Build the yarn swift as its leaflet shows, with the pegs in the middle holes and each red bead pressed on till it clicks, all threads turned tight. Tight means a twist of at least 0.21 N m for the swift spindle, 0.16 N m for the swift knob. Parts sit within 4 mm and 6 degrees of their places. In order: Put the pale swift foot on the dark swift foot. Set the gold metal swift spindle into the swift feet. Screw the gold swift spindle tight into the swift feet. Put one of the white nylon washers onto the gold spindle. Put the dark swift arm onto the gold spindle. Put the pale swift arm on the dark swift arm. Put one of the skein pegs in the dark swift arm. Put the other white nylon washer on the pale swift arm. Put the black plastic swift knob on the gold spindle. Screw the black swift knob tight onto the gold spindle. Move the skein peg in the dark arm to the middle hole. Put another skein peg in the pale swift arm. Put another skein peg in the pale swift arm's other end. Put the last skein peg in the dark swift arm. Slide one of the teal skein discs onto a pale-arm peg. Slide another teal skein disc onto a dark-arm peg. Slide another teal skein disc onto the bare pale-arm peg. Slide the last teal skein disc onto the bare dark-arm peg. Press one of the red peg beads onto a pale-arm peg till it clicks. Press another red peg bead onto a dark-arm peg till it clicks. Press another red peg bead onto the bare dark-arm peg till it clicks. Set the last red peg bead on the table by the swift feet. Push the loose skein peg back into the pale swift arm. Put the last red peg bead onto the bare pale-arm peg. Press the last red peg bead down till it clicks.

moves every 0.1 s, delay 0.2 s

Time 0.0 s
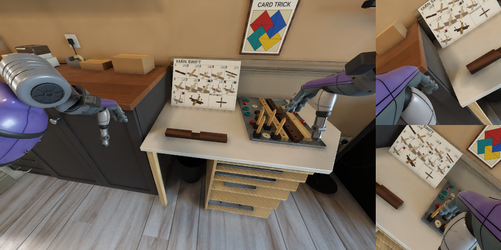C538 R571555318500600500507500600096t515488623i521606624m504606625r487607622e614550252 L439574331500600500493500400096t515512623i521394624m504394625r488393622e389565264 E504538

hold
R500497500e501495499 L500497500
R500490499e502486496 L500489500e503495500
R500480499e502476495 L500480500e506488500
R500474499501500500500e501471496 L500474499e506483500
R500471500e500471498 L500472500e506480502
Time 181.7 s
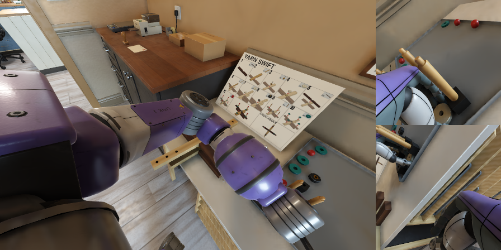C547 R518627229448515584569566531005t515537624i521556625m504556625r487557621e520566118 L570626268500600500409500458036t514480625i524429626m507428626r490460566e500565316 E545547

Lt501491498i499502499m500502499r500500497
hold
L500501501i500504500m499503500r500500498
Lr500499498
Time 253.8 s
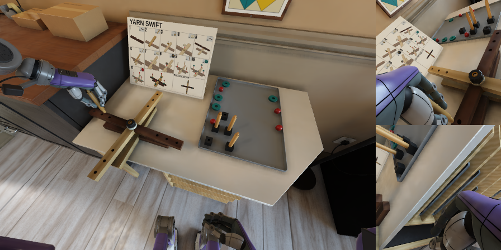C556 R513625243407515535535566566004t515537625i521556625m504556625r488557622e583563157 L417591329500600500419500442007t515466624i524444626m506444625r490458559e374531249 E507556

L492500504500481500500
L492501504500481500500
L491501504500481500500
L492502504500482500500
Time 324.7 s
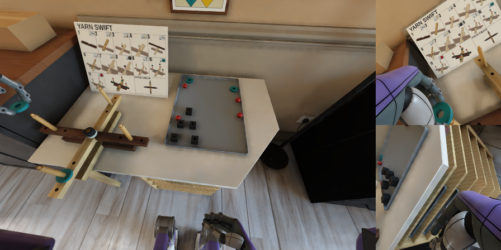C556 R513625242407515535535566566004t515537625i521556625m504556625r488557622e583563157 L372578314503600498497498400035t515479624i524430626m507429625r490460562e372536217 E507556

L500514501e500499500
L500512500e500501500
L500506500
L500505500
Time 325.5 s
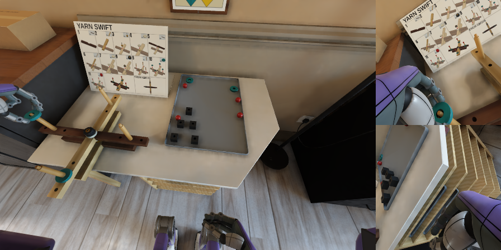C556 R513625242407515535535566566004t515537625i521556625m504556625r488557622e583563157 L372587314503600497497497400035t515479624i524430626m507429625r490460562e372536217 E507556

L500511500
L500520500
L500526500
L500530500
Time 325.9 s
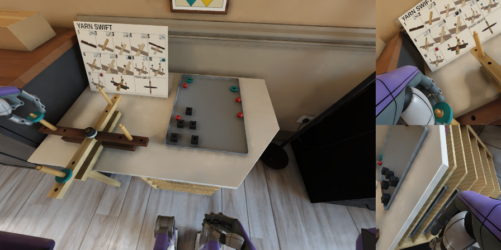C556 R513625242407515535535566566004t515537625i521556625m504556625r488557622e583563157 L372590314503600497497498400035t515479624i524430626m507429625r490460562e372536217 E507556

L500530500
L500526500e500502504
L500522499e500503503
L500513500
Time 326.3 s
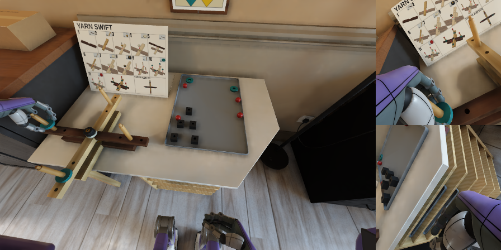C556 R513625242407515535535566566004t515537625i521556625m504556625r488557622e583563157 L372602314503600497497497400035t515479624i524430626m507429625r490460562e372536219 E507556

L500507500
hold
hold
L500500500
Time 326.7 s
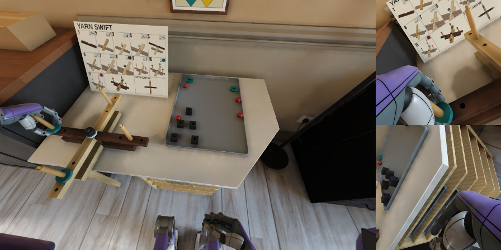C556 R513625243407515535535566566004t515537625i521556625m504556625r488557622e583563157 L372607314503600497497497400035t515479624i524430626m507429625r490460562e372537220 E507556

hold
Lt499497499m500501500r500499499
Lt500499500i500501500r500499500
Lt500501500i500499500m500499500r500501500
Lt501502500i500498500m500499500r500501501
Lt500502500i500497500m500498500
Lt500503500i500497500m500497500
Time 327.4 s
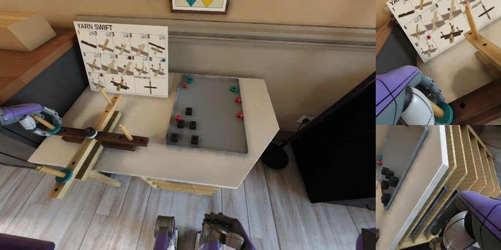C556 R513625243407515534535566566004t515537625i521556625m504556625r488557622e583563157 L372607314503600497497497400036t515480624i524430626m507428625r490459562e372537220 E507556

Lt500501500i500496500m500498500r500500501
Lr500500503
Lt500501500i500497500m500498500
L500498500t500503500i500497500m500496500r500500503
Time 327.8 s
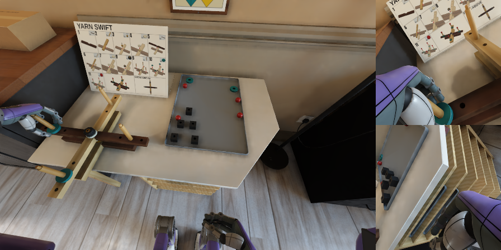C556 R513625243407515534535566566004t515537625i521556625m504556625r488557622e583563157 L372607314503600497497497400042t515482624i524426626m507425625r490460562e372537220 E507556

L500494500
L500485500t500502500
L500476500501500501500
L501466500
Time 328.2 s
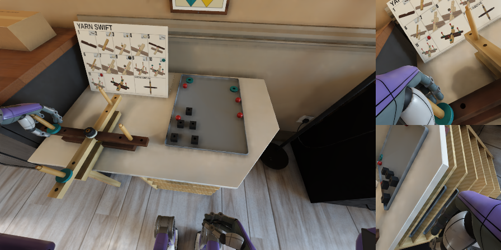C556 R513625243407515535535566566004t515537625i521556625m504556625r488557622e583563157 L372606314503600497497498400047t515484624i524422626m507422625r490460566e372537220 E507556

L500458500501500501500e501501492
L500455500501500501500e501502494
L500458500501500502500e501502495
L500467500
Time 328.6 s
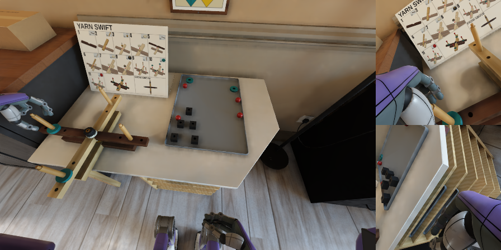C556 R513625242407515535535566566004t515537625i521556625m504556625r488557622e583563157 L372593314502600499497499400048t515485624i524422626m507421625r490460566e372536217 E507556

L501479500
L501490500
hold
hold
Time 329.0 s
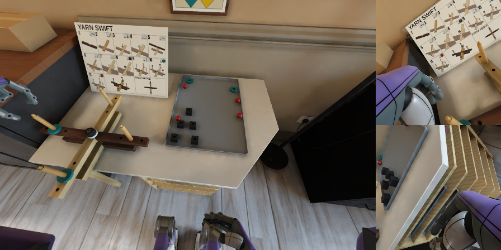C556 R513626243407515535535566566004t515537625i521556625m504556625r488557622e583564157 L372580314500600500497500400048t515485624i524422626m507421625r490460566e372537216 E507556

L500500500
B500500499
B501499492
B502496478
B504492461
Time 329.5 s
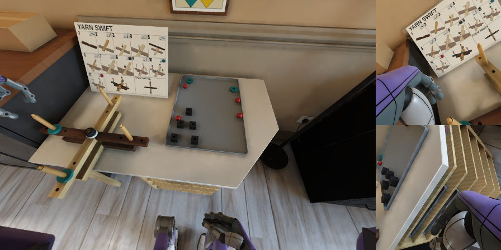C556 R513626243407515535535566566004t515537625i521556625m504556625r488557622e584564157 L372579314500600500497500400048t515485624i524422626m507421625r490460566e372537216 E507556

B505488447
B506486436
B507485429
B507484425
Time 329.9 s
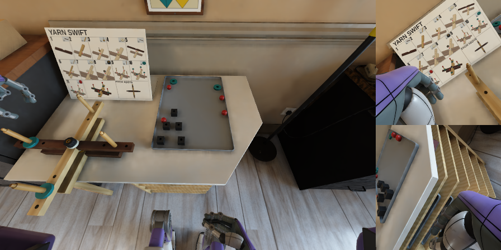C556 R513626243407515535535566566004t515537625i521556625m504556625r488557622e584564159 L373579314500600500497500400048t515485624i524422626m507421625r490460566e371537213 E507556

B506485429
B506486435
L499500499501500500500 B505489444
B504491457
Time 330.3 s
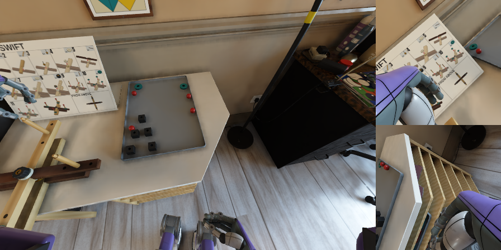C556 R513626243407515534535566566004t515537625i521556625m504556625r488557622e583564157 L372579314500600499497499400048t515485624i524422626m507421625r490460566e372537216 E507556

B502495473
hold
hold
hold
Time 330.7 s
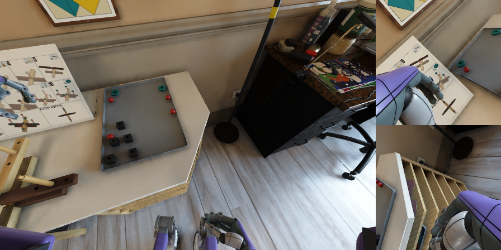C556 R513626243407515534535566566004t515537625i521556625m504556625r488557622e583564158 L372579314500600500497500400048t515485624i524422626m507421625r490460566e372537215 E507556

hold
hold
E503499
E519496
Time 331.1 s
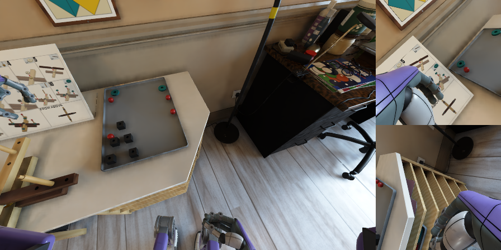C556 R513626243407515535535566566004t515537625i521556625m504556625r488557622e583564157 L372579314500600500497500400048t515485624i524422626m507421625r490460566e372537216 E507556

E548489
E584482
E615475
E637471
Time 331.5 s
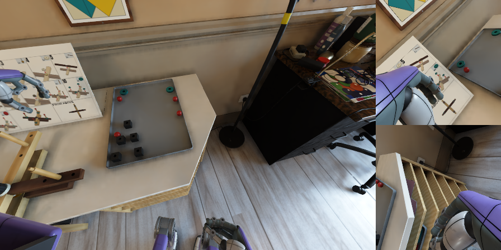C555 R514626241411515544542566562004t515537625i521556625m504556625r488557622e576564149 L381580326500600500487500401048t515485624i524422626m507421625r490460566e371538229 E513555

E643469
E635471
E610476
E574484
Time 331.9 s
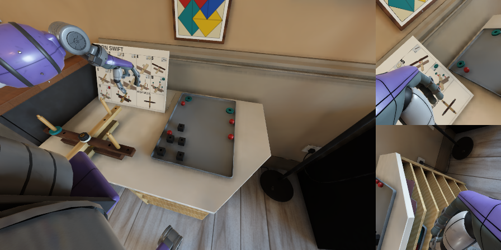C547 R518629228453515587570566526004t515537625i521556625m504556625r488557622e514567117 L459583375500600500432500427048t515485624i524422626m507421625r490460566e394541301 E548547

hold
hold
hold
hold
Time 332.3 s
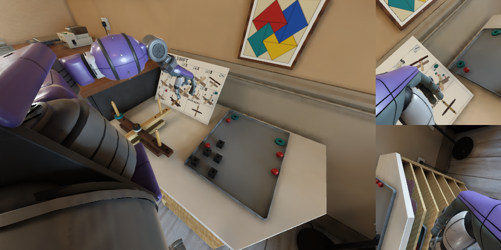C544 R517630223476515596574566508004t515537625i521556625m504556625r488557622e486568117 L497584379500600500416500446048t515485624i524422626m507421625r490460566e416542324 E563544

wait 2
L501500500
L506497498500498500500t500502500i500498500m500498500
L513493495500496500500
L524486491500493500500
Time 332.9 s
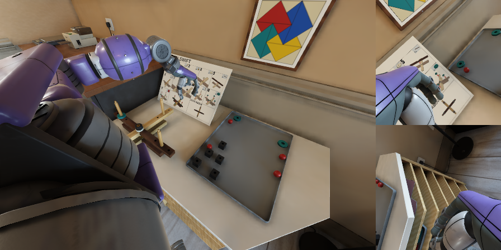C544 R517630223477515596574566508004t515537625i521556625m504556625r488557622e485568117 L498584379500600500415500447048t515485624i524422626m507421625r490460566e416542325 E563544

L535481488500490500500
L544477488500488500500
L549477489500486500500
L551478493500485500500
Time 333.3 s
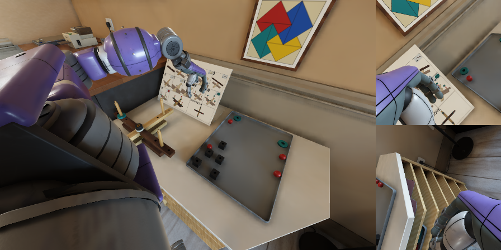C544 R517630223477515596574566508004t515537625i521556625m504556625r488557622e485568117 L509578375500600500422500437052t515487624i524420626m507419625r490460566e421540329 E563544

L551482497500484500500
L549493502500485500500
L546507505500486500500
L541522509501487500500e545494513
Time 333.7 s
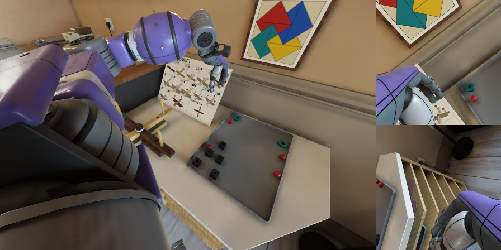C544 R517630223477515596574566508004t515537625i521556625m504556625r488557622e485568117 L530570373500600500437500422052t515487624i524420626m507419625r490460566e438534339 E563544

L537534511501488500500e542498509
L535541513501489500500e541501506
L532544514500489499500e542505504
L530544516500490499500
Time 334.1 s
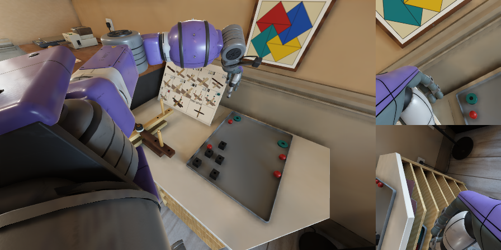C544 R517630223477515596574566508004t515537625i521556625m504556625r488557622e485568117 L547580377499600500452500412052t515487624i524420626m507419625r490460566e457532345 E563544

L529546519501490499500
L528546520501490500500
L526546520501491500500
L523544519501492499500
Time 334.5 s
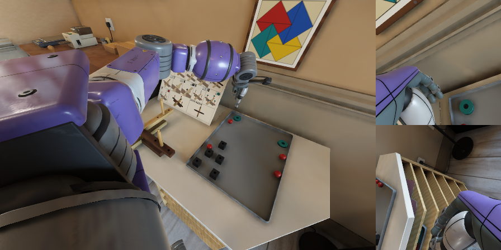C544 R517630223477515596574566508004t515537625i521556625m504556625r488557622e485568117 L559598384500600500466500406052t515487624i524420626m507419625r490460566e475535346 E563544

L519540518501493499500
L512529513501495499500
L506519508
L502510505500499500500
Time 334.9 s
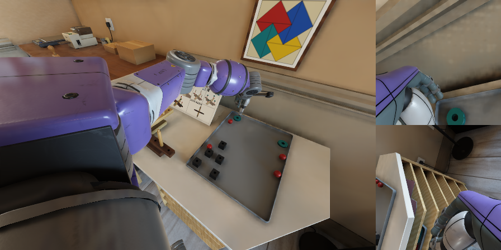C544 R517630223477515596574566507004t515537625i521556625m504556625r488557622e485568117 L568615391500600500476500403052t515487624i524420626m507419625r490460566e493544342 E563544

hold
hold
hold
hold
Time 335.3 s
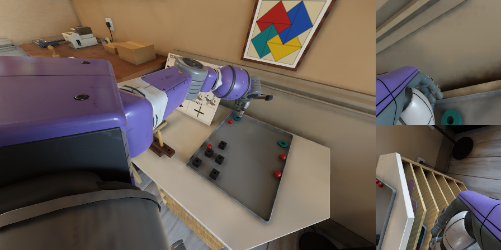C544 R517630223477515596574566508004t515537625i521556625m504556625r488557622e485568117 L569618392500600500478499402052t515487624i524420626m507419625r490460566e498547339 E563544

hold
L499505500
L499510500e501501498
L499518500
L500523500t500497500i500502500m500503500
L499522500t501495500m499502500r500500499
